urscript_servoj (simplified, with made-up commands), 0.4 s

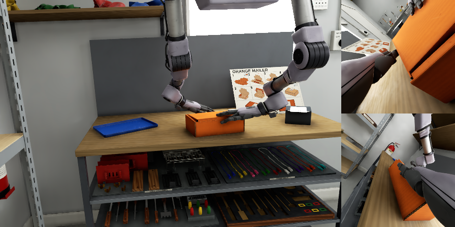R joints -26 3 91 74 -60 -108, 212 -92 824, 20 38 -90, 28 86 42, 23, tips 56 104 74, 28 126 114, 5 158 96, -20 147 95, -44 122 86. L joints 14 -7 54 48 -64 -110, 443 46 814, 20 -21 -96, -3 97 -22, 30, tips 57 -103 74, 30 -143 97, 5 -153 101, -20 -145 97, -44 -122 85. Torso joints 667. Base. Camera -982 366 1214, 97 -12 -23, -13 -99 -4
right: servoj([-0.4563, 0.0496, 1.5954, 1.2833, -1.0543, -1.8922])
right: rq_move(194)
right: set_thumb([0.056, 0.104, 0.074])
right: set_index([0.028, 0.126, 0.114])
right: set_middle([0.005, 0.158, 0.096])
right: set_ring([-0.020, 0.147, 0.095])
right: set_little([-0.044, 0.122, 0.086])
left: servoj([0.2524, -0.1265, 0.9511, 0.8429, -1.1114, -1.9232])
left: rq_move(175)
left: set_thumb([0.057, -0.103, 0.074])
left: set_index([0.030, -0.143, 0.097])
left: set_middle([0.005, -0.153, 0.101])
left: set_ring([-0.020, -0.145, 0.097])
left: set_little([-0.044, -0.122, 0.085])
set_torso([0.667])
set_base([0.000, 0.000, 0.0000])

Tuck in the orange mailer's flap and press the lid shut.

right: servoj([-0.4532, 0.0302, 1.5923, 1.2047, -1.0313, -1.8521])
right: rq_move(232)
right: set_thumb([0.055, 0.104, 0.074])
right: set_index([0.027, 0.116, 0.120])
right: set_middle([0.005, 0.153, 0.102])
right: set_ring([-0.020, 0.145, 0.097])
right: set_little([-0.045, 0.122, 0.085])
left: servoj([0.2498, -0.1280, 0.9596, 0.8405, -1.1144, -1.9219])
left: rq_move(176)
left: set_thumb([0.058, -0.103, 0.074])
left: set_ring([-0.020, -0.144, 0.097])
left: set_little([-0.044, -0.122, 0.086])
set_torso([0.666])
set_base([0.000, 0.000, -0.0001])
